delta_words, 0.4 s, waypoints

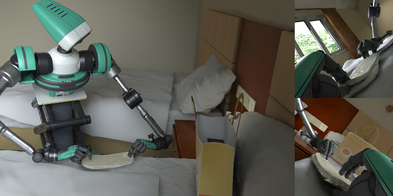R -258 789 1260, 76 64 14, 63 -77 11, 28, tips 15 25 125, 21 68 126, 4 69 125, -10 40 66, -22 39 60. L -42 794 1335, -67 56 -48, 46 83 32, 0, tips 13 -37 125, 20 -53 126, 6 -51 127, -10 -43 56, -22 -42 50. Camera 819, 2 34 94, 100 -5 0

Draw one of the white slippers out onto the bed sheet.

R right 5 tipaway 0 close 7t500505500i501497500m499497501r500500500l500500499 L left 1 down 5 away 1 tipaway 1t505469486i500516493m498517490r500501500l500500500
